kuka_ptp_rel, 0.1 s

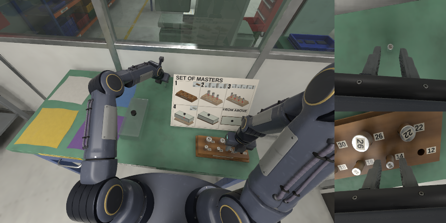R joints -20 27 -42 130 -5 23 -5, 323 -286 917, -1 0 -100, -15 -99 0, 31. L joints 0 69 17 51 -44 33 9, 767 89 936, 55 -18 -82, -31 -95 0, 32. Torso joints 576. Base. Head 5 54. Camera 47 6 1580, 58 5 -81, 9 -100 0

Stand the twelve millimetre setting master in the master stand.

R: PTP_REL {A1 -3.46, A2 -3.38, A3 -2.64, A4 -0.50, A5 -2.31, A6 3.73, A7 1.74}
L: PTP_REL {A1 -0.03, A2 0.60, A3 0.11, A4 -0.83, A5 0.08, A6 0.19, A7 -0.31}
